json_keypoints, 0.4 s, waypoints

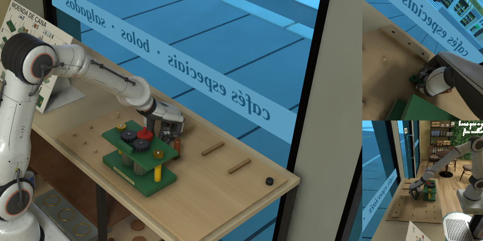R 648 67 34, 0 0 -100, 100 0 0, 15, tips 21 46 177, 34 80 179, 9 84 178, -14 57 94, -30 55 85. Base. Camera -379 -1063 1176, 58 58 -57, 73 -68 5
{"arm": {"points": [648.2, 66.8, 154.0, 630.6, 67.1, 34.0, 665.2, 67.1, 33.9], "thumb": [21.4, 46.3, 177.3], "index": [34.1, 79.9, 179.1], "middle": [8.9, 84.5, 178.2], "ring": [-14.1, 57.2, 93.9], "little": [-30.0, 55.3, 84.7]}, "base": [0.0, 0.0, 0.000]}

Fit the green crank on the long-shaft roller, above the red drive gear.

{"arm": {"points": [647.3, 66.8, 152.3, 637.1, 67.0, 32.3, 657.1, 66.9, 32.3], "thumb": [22.3, 61.2, 172.7], "index": [32.8, 71.8, 176.0], "middle": [8.5, 76.1, 175.7], "ring": [-14.1, 57.2, 91.3], "little": [-30.0, 55.8, 82.8]}, "base": [0.0, 0.2, 0.000]}
